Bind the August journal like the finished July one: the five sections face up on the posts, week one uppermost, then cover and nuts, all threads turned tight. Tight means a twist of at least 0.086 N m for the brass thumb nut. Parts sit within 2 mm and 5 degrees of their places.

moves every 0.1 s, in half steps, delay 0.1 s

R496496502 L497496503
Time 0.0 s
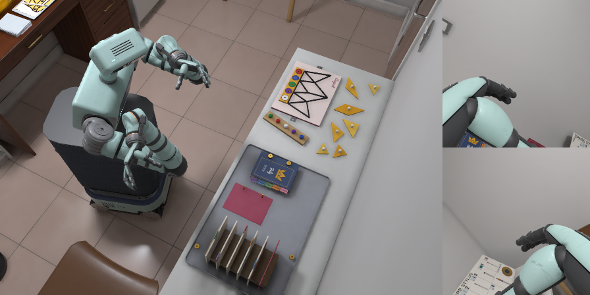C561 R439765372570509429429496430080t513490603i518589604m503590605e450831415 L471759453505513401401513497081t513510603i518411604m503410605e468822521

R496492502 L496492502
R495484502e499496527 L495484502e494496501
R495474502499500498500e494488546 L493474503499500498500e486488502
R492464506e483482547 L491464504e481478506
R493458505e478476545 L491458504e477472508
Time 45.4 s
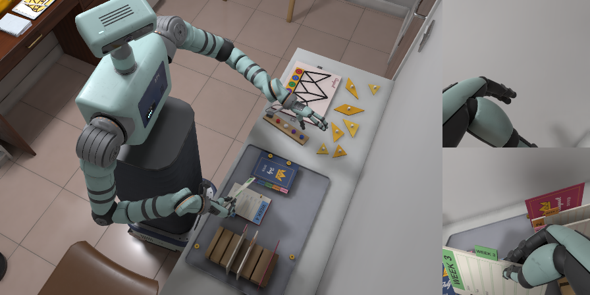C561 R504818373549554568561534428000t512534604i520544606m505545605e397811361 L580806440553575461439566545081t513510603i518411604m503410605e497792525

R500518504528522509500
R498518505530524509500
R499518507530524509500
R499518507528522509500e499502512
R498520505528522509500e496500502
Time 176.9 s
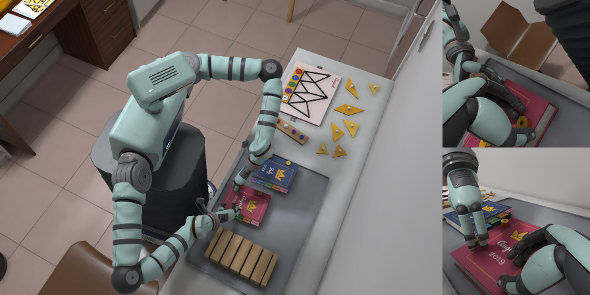C561 R501851381508571570599499489022t513522604i520557605m505557605e425796304 L513851402500600500564500576023t513479604i520443605m505443606e540776484

L498496501500460500500e490430478
L498496501501460497500e482416460
L499496503502460499500e485442472
L495496502501462502500
L495498504500448500500e520582550
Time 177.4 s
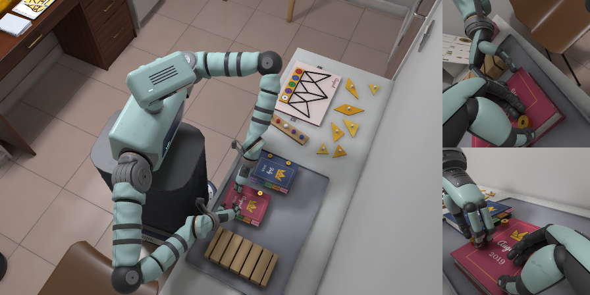C561 R501851381508571570599499489022t513522604i520557605m505557605e425796304 L513851402501600501535499594023t513478605i520443605m505443606e537760478

L501500502500422500500
Rm499503502 L506496499497404499500
L504494498497400499500
L499496498499400498500
L500500500499402498500
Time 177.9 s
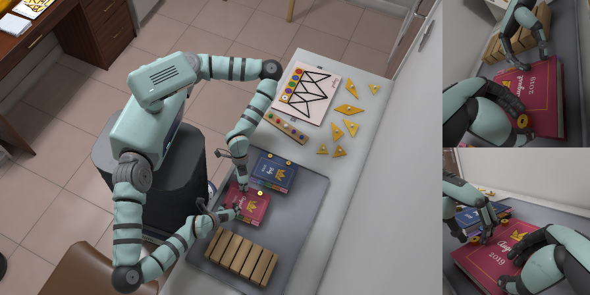C561 R501851381508571570599499489022t513522604i520557605m505557605e425796304 L513851402499600501470499595023t513478605i520443605m505443606e540780484

L500502500499412498500e484506424
L499502503502428499500
L499500503502454499500
L499500503502480499500
hold
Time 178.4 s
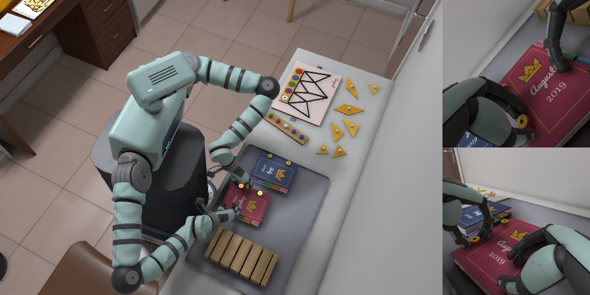C561 R501851381508571570599499489022t513522604i520557605m506557606e425796304 L513851402499600500410500543023t513478605i520443605m505443606e537783468

hold
Lt500499500m500501500
Lt500495500i500504500m500506500
hold
Rm499504501 Lt500495500i500504500m500506500
Lt500495500i500504500m500506500
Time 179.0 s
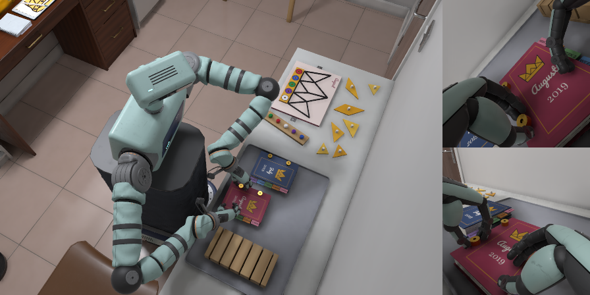C561 R501851381508571570599499489022t513522604i520557605m505557606e425796304 L513851402500600500409499541017t513475605i520445605m505447606e536782466

Lt500497500i500504500m500501499
Lt500501500i500504500
Lt500497499i500500499m500503499
Lt501488496i499504498m500508497
Lt501481493i499507497m500511496
Rm498503502
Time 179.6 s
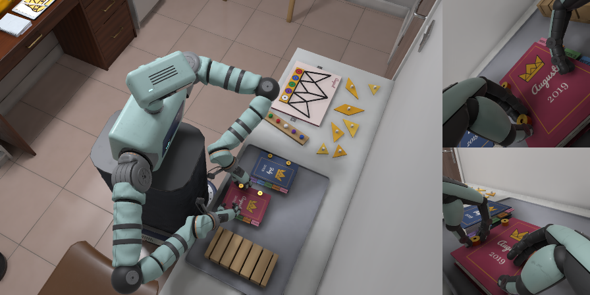C561 R501851381508571570599499489022t513522604i520557605m505558605e425796304 L513851402500600500409499541011t513472604i520450605m505449606e536782466

Lm499511496
Lm499511495
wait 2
L498496501500514500500
L498496501500532500500
Rm499503502 L499496503498552501500
L499496503498568501500
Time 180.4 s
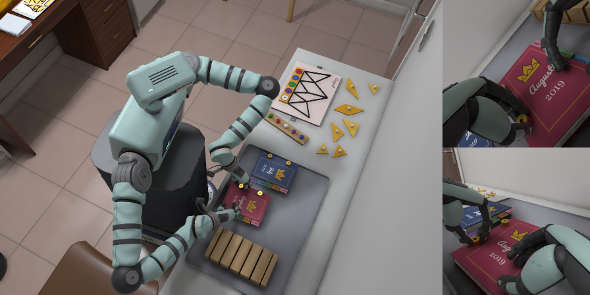C561 R501851381508571570599499489022t513522604i520557605m505557605e425796304 L513851402500600501414499552009t514472604i520450604m506449606e537783469

Rm500503503 L498496501499574498500e512494562
L498496501499574498500t497481493i498508498
Rm500504503 L498496501498564501500t496484494i498506498m500509496
L498496501498550501500t495483494
L498496501498528501500t495480492i499508497m500510495
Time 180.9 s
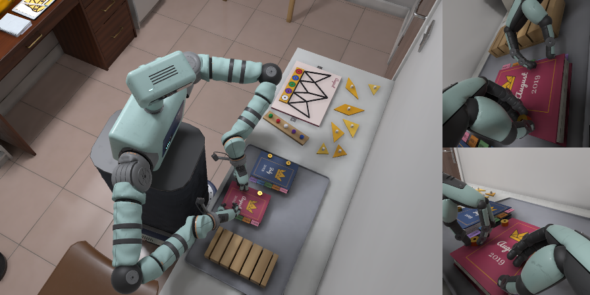C561 R501851381508571570599499489022t513522604i520557605m505556605e425796304 L513851402501600500458500591008t517471604i520451605m505450605e540782485

Rm499505502 Lt494483494i499507498m500509496
Lt494480492i499508497m500510495
Lt495478491i498508497m499512495
Rm499505502 Lt496482493i499507497m499509495
Rm499505502 Lt498494498i500502499m500503498
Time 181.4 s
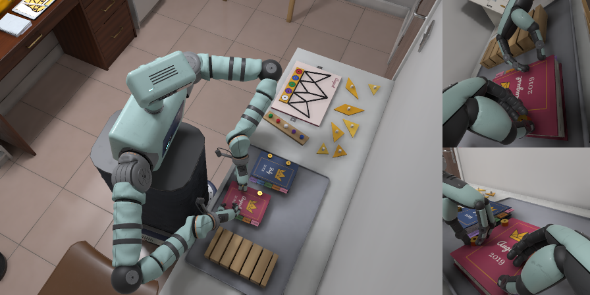C561 R501851381508571570599499489022t513522604i520557605m505556605e425796304 L513851402500600499474501597008t517471604i520451605m505450606e540781487

Rm499505502 L500496500t501501500i500499500m501499500
Lt501502500i500498501m501498500
L500496500502500499500t500502500i500497500m500498500
Lt500502500i500497500m500497500
Lt499505500i500494500m500494500
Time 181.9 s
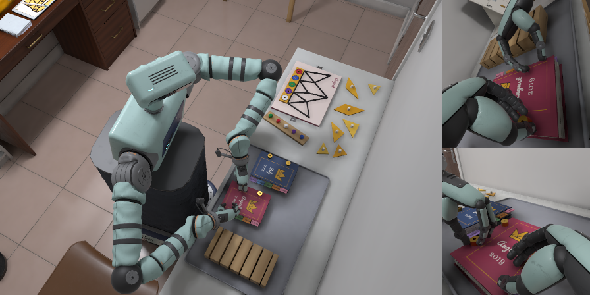C561 R501851381508571570599499489022t513522604i520557605m505557605e425796304 L513851402500600500474500597013t518474605i520449605m505448606e540780486

Rm499505502 L499498503t497505500
Lt496503500
hold
Lt498500500
L499494503
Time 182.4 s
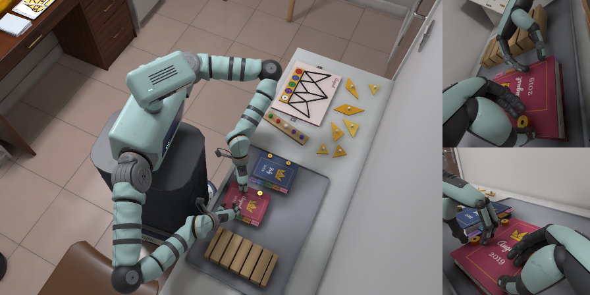C561 R501851381508571570599499489022t513522604i520557605m505557605e425796304 L513851402500600500474500597023t514479605i520444605m505442606e540780486

L501488502t499500500
L501474502500498500500
L502462499500494500500
L507468497500484500500e499476494
L515478495498474501500e500484489
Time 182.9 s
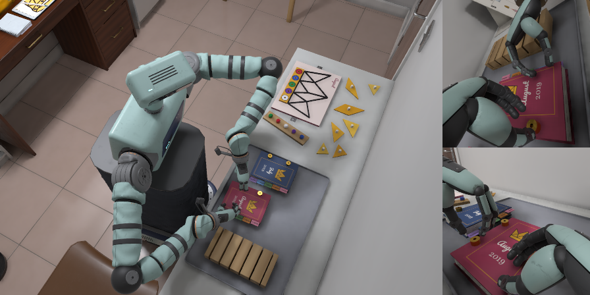C561 R501851381508571570599499489022t513522604i520557605m505557605e425796304 L514845402500600500470500595023t513479605i520444605m505442606e540777486

L519490494500468500500
L521496493500466500500
L520498491500464500500
L520498491499462498500
L520498491499462498500
